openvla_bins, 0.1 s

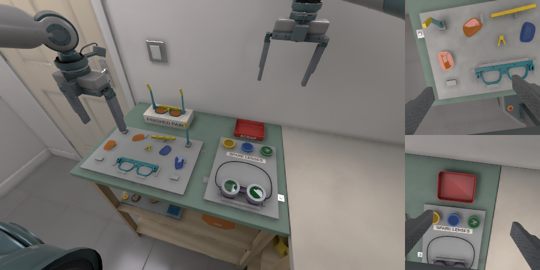R 262 -186 561, 0 72 69, 96 20 -21, 128. L -321 -39 549, 0 72 69, 96 19 -20, 128. Base. Camera 520, 0 -72 -69

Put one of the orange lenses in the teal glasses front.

128 128 128 128 128 128 255 125 129 133 128 117 118 175 128 128 128
